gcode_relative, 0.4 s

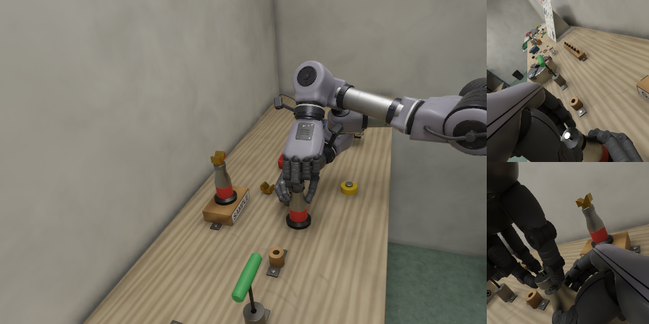R 660 178 67, -31 84 -45, 94 34 0, 31, tips 15 24 124, 22 68 125, 5 72 125, -12 43 56, -28 40 51. L 658 184 118, 1 0 -100, 11 -99 0, 24, tips 15 -25 124, 22 -65 126, 5 -63 126, -11 -40 66, -27 -38 59. Base. Camera 415 735 522, 49 -72 -49, -86 -50 -13

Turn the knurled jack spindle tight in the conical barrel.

T1 G91 G1 X0.0 Y0.0 Z0.0 A0.0 B0.0 C0.0 S16.6
T2 G91 G1 X0.8 Y0.4 Z-0.1 A-0.2 B0.1 C-37.4 S7.9
T2 M100 (thumb) 1.4 -10.9 -3.6
T2 M100 (index) -0.6 5.7 -1.8
T2 M100 (middle) 0.0 5.2 -1.7
T2 M100 (ring) 0.0 0.0 -2.8
T2 M100 (little) 0.3 0.2 -3.2
